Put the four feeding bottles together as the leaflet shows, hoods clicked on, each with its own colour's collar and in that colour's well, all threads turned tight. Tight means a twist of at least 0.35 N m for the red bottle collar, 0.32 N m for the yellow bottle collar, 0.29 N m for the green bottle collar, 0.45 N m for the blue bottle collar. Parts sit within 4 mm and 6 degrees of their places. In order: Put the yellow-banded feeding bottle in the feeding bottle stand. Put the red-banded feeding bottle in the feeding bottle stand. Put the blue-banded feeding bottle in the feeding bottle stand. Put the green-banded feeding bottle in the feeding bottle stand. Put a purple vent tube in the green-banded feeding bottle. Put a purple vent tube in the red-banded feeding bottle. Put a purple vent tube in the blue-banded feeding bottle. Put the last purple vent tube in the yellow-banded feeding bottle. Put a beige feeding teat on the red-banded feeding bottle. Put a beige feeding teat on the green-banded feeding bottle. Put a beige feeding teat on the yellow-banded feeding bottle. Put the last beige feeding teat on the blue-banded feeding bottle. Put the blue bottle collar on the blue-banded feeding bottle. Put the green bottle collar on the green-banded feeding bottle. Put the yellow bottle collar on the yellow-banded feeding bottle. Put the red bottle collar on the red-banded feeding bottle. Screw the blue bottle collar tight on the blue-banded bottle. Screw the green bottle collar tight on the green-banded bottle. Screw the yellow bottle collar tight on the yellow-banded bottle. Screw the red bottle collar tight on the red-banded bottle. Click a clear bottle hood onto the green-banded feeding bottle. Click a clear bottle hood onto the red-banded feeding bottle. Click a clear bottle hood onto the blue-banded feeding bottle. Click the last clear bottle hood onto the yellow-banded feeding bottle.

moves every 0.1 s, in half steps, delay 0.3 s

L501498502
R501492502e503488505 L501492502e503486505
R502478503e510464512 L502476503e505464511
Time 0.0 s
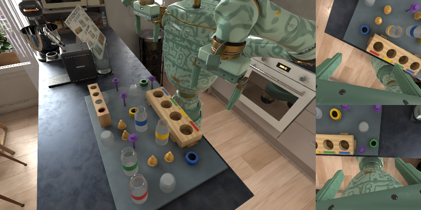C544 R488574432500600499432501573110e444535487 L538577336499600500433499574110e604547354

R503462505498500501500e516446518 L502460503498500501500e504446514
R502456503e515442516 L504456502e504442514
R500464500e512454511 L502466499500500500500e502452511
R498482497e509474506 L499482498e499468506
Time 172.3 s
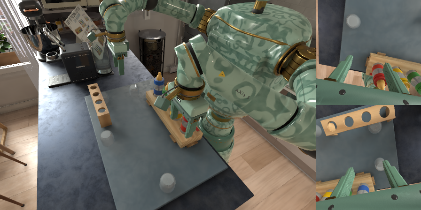C544 R459598399495600496454501589062e488544467 L518598323499600501454499589067e580564293

R439576505489498521500 L483584433e502568510
R446572504490498520500 L484580440497502501500
R461560502493500514500 L488568453
R477542502495500509500 L492550471497500501500
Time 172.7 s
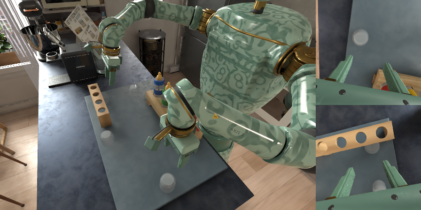C544 R445614400479597488454501589062e486553471 L513614308499600501454499589067e582576293

R490522502497500505500 L496526487
L500508496
hold
hold
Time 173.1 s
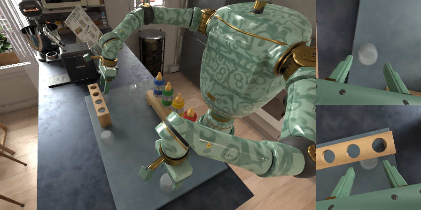C544 R438625400471595484454501589062e485562472 L511627300500600501454499589067e582587295

R500520500 L498530499
R500540500 L496558498
R500552500 L498564499502500501500
R499546497 L500546500
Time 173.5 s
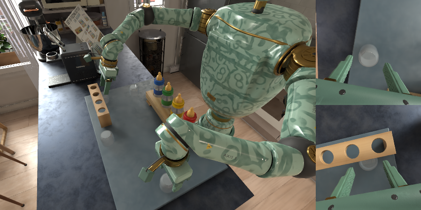C544 R438626400471594484454501589062e485562473 L511628299499600500454500589067e582587295

R497534496 L502526501
R491522495499500502500 L502510501
R488514494 L500502500
R488514494
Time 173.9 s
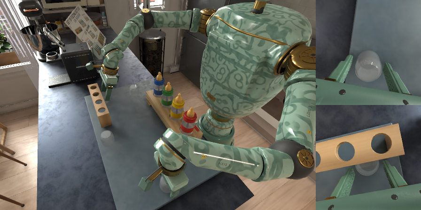C544 R437636400471594484454501589062e485567471 L510640299499600501454499589067e582594297

R491508495
R496502498
hold
R500500500500500500484 L502500501500500500479
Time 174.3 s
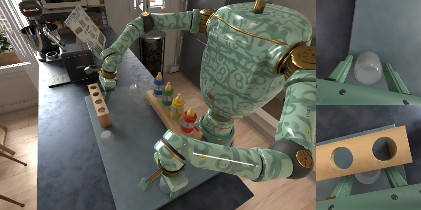C544 R435639399470594484454501589062e485570469 L510641299499600501454499589067e583594298

R500500500
hold
R502498501
hold
